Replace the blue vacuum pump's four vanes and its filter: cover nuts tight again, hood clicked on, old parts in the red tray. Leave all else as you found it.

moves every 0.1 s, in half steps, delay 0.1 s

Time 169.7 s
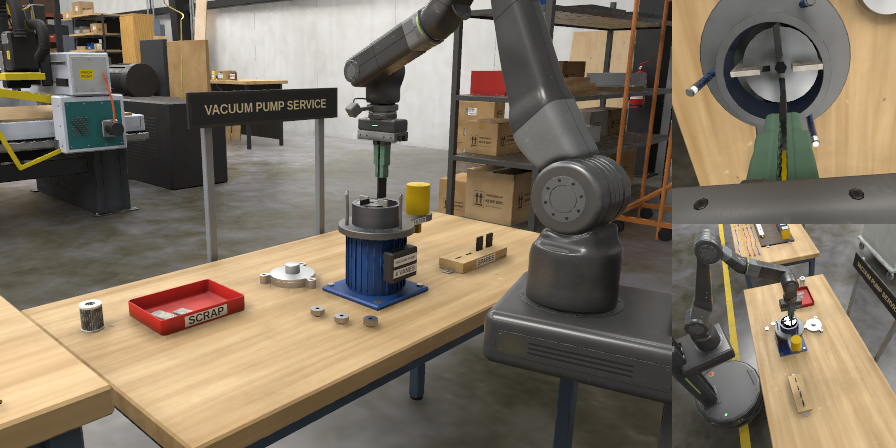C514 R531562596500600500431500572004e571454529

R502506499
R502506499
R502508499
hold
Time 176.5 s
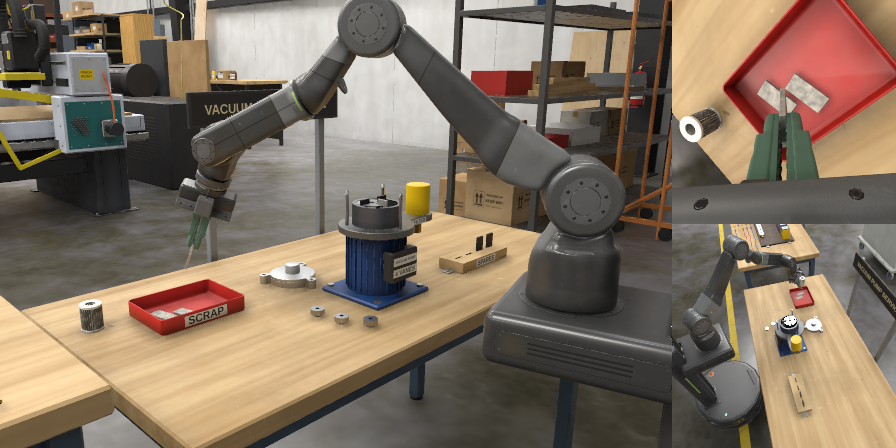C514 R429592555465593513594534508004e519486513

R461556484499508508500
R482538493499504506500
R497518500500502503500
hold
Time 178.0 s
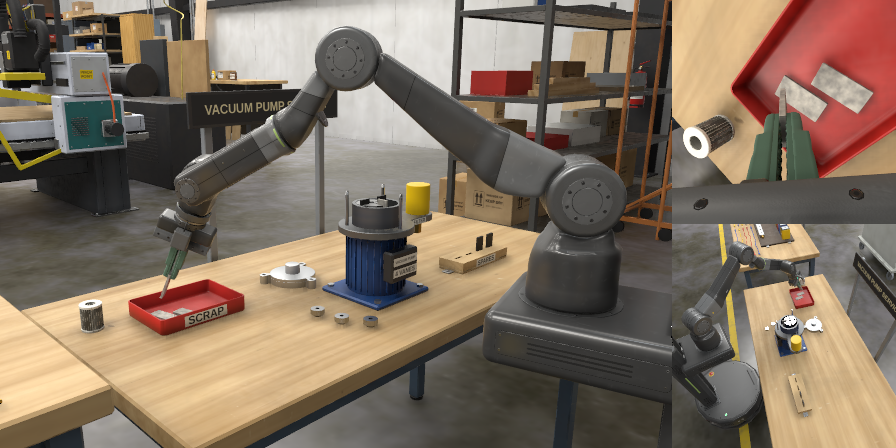C514 R420606551461591514592540501004e511498512

R502546499
R500538500501500502520
R503522500
hold
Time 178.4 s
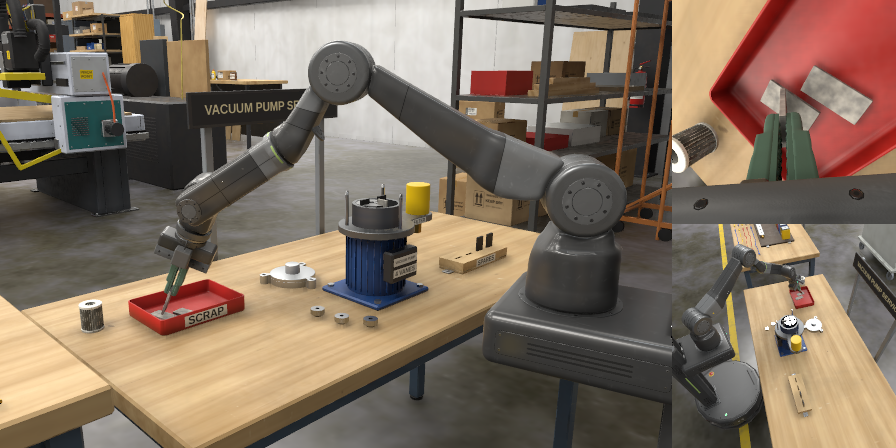C514 R419615551461591515592540501004e509503512

hold
R503500500
hold
hold
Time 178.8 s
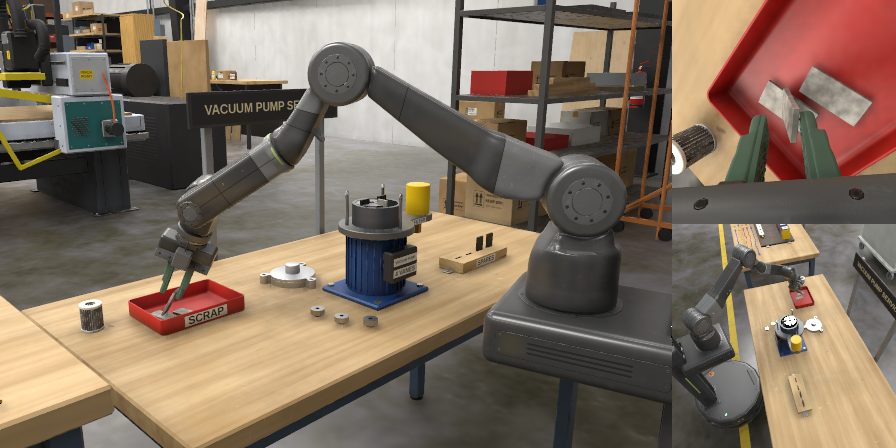C514 R420615551460591515592540501024e508503512

hold
R505480506
R509462516497502500500
R522456541497504500500
R537464567496506498500
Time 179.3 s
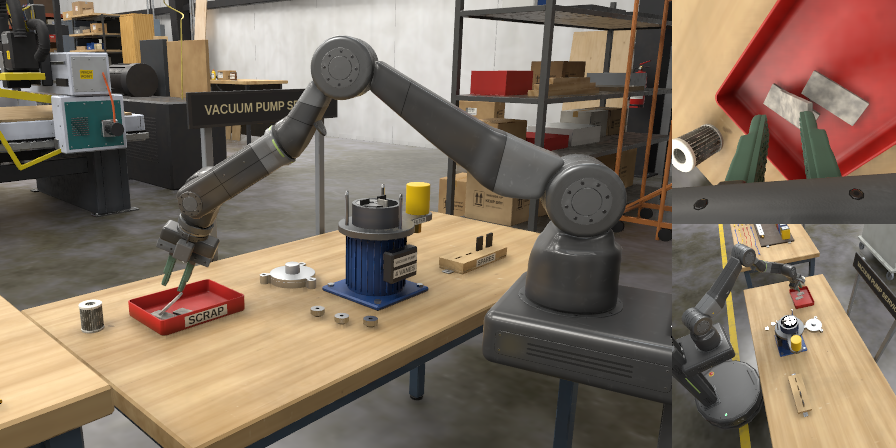C514 R421610553461591514592540499024e510501513

R551472586495506496500
R556476593495508496500
R563482592495508496500
R566484590495510496500
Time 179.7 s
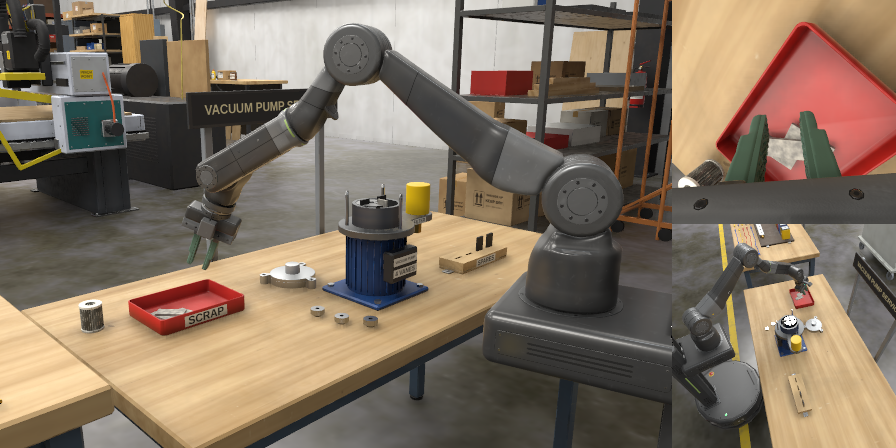C514 R432605572464592513592538493024e515496523

R570486588495510496500
R572488584496510495500
R576490583495510494500
R578492579494512495500
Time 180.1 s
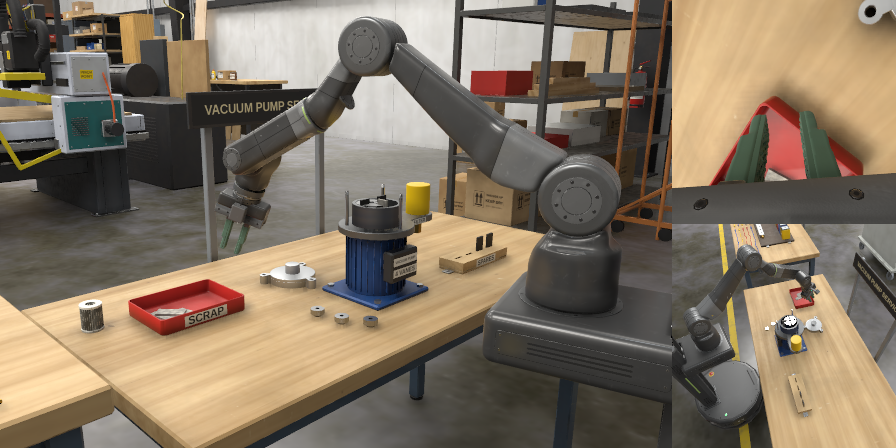C514 R447602590467594512593534485024e522492534

R581494577494512495500
R585494574494512495500
R585494571494512495500
R588494569495512494500
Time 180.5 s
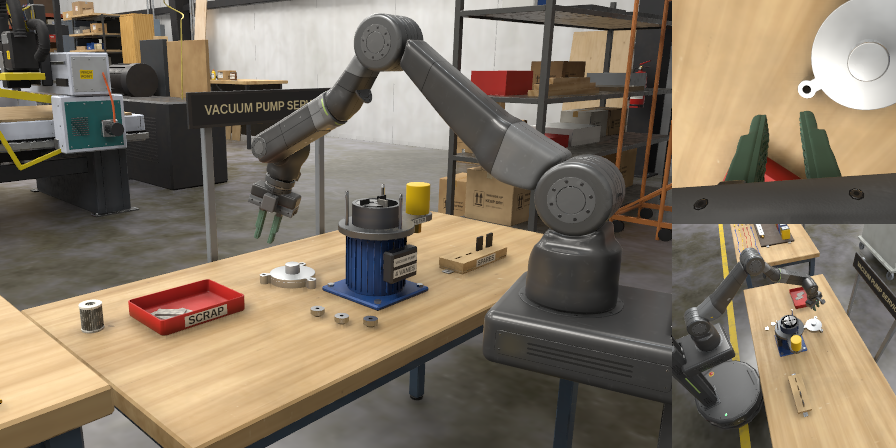C514 R464601607472595510592530475024e530490544

R590494565495512494500
R594496563495514494500
R596498559495514494500
R596498556495512494500
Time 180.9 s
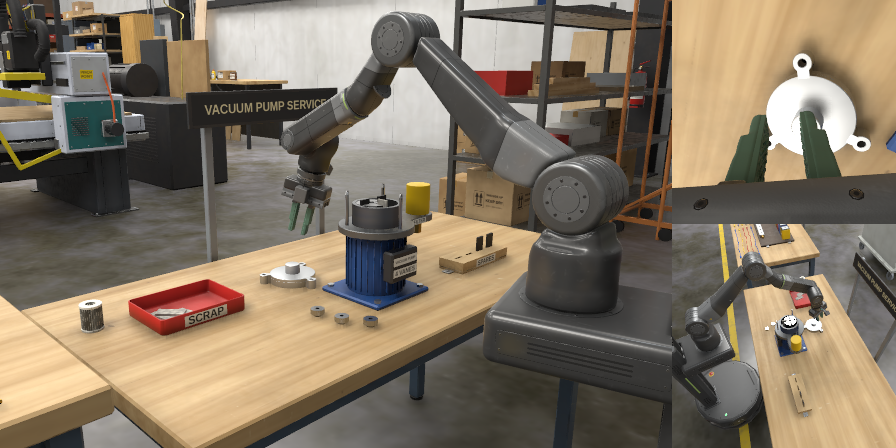C514 R484601621477597508590525465024e539489553

R598498552495512494500
R601498550495514494500
R602498547495514494500
R602498544495514494500
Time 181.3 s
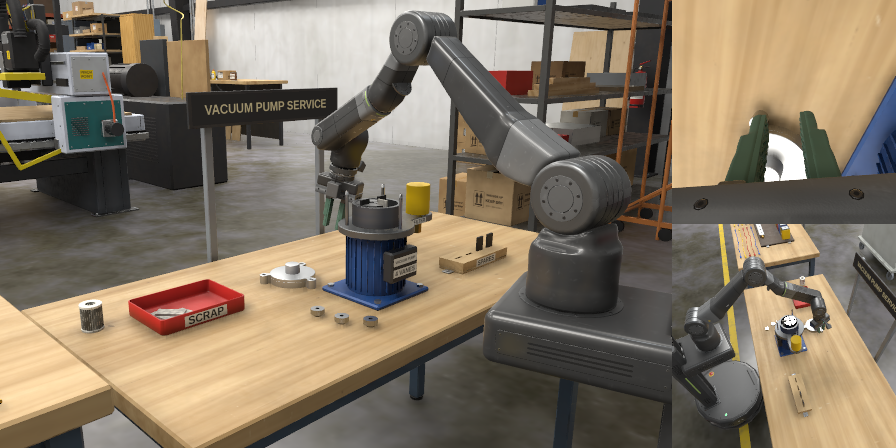C514 R506601633482598506588519456024e548488561

R604500540495512494500
R606500536497512492500
R608502532497514492500
R607502528497514492500
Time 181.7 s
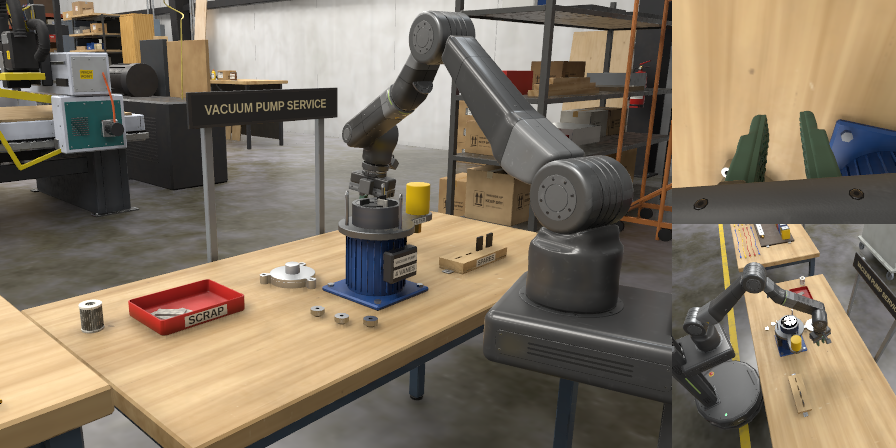C514 R529601642487599505584513447024e558487568

R609502524495512494500
R610502521496510495500
R611504520498512494500
R611504515497512492500
